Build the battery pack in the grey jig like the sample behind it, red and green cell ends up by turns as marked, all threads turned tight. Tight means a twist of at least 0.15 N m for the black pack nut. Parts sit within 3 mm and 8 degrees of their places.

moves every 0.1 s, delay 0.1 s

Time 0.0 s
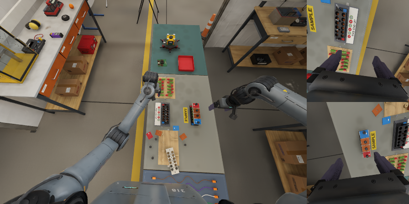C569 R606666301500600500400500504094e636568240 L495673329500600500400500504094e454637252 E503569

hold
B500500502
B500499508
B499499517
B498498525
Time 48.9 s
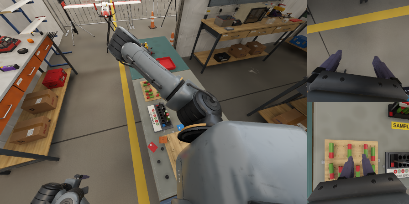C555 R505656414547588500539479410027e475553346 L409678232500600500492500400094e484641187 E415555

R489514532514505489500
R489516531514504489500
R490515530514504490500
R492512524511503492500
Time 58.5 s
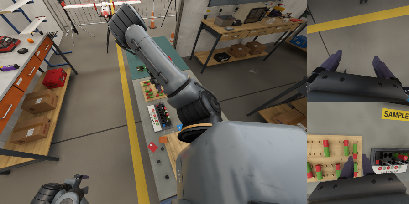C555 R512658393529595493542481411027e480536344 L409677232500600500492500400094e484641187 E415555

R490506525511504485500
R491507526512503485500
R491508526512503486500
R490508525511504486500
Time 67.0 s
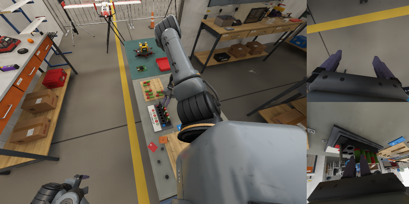C555 R522663353466571438588501452020e517547370 L409678232500600500492500400094e484641188 E415555

hold
hold
R502495504
R505485510
R505478515502501496500
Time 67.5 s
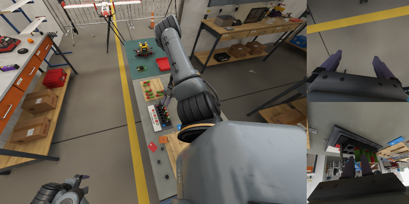C555 R524660355466571438588500452022e517546370 L409678231500600500492500400094e484641188 E415555

R501477517505503490500
R496481516506504486505
R494487513507504484500
R494493511507505484500
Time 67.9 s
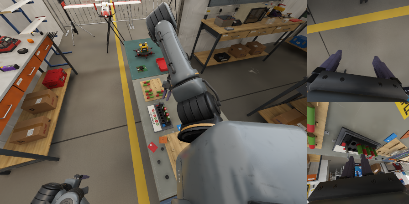C555 R523651362478582447584488447022e506535362 L409678232500600500492500400094e484641187 E415555

R494496510508505484500
R494497510508505484500
R493499511509505485500
R494500511509505485500
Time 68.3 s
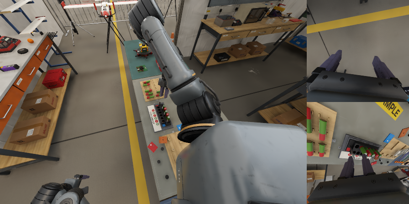C555 R520650366494591459575477438027e494530352 L409678232500600500492500400094e484641187 E415555

R494501511509505485500
R493502511510505485500
R494502511510506486500
R494503511510506486500
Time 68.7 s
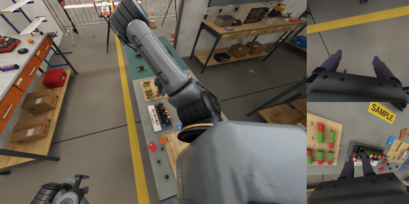C555 R517651371513595472563471428027e482530342 L409678232500600500492500400094e484641187 E415555

R494504511511505486500
R493505511511505487500
R493506511511506487500
R494506512512506487500
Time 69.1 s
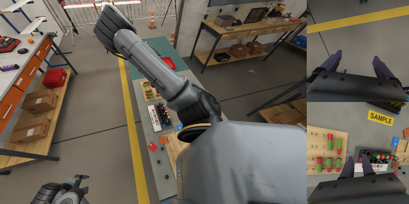C555 R514653376531594486551472419027e473534333 L409678232500600500492500400094e484641187 E415555

R494507511512505487500
R493508511513505488500
R493509511513505488500
R493511511513505488500
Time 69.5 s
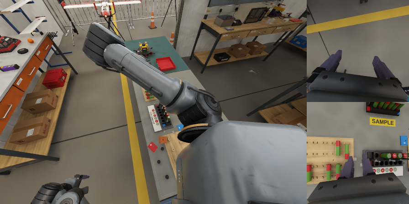C555 R511656381548588501539480410027e464542325 L409678232500600500492500400094e484641187 E415555

R494513511513505489500
R494515511513504489500
R493516511514504489500
R494514509512504491500
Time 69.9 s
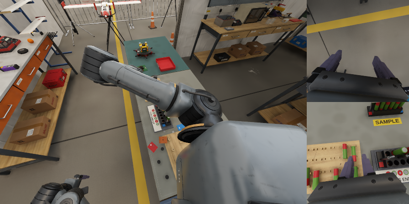C555 R509663386562577514530493405027e459555319 L409678232500600500492500400094e484641187 E415555

R496510506509503493500
R498506504505501496500
R498503502502500498500
R499501501501500499500
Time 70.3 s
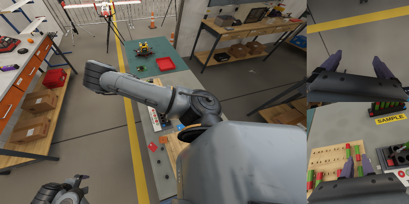C555 R507666388568571519527499404027e457561317 L409678232500600500492500400094e484641188 E415555

hold
hold
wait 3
R504510502
R508520503
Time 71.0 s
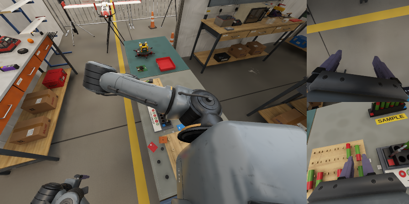C555 R507668388568571519527500404027e457563318 L409678232500600500492500400094e484641188 E415555

R510521503
R508516502500500501500e499517502
R504510501
hold
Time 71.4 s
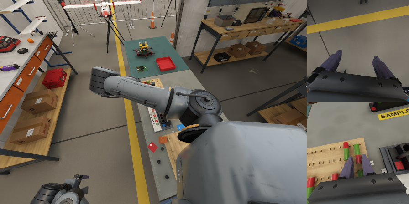C555 R511675389568571519527500404027e457570320 L409677232500600500492500400094e484641187 E415555

hold
R500499500500500500473
hold
R500500500
hold
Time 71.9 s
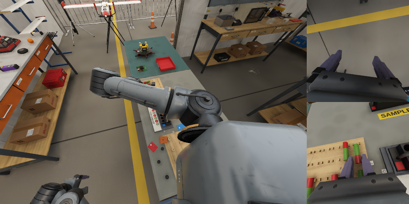C555 R511674389568571519527500404027e457569320 L409677232500600500492500400094e484641187 E415555

hold
hold
hold
hold
R500488500
